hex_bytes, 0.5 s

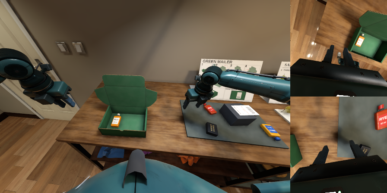R 258 399 371, -2 99 13, 99 0 14, 68. L -337 303 291, -2 97 26, 100 0 8, 30. Base. Camera 530, 0 66 75, 100 0 0

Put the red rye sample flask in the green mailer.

97BD6784A8207C975C611800800800800800800BA0800800800
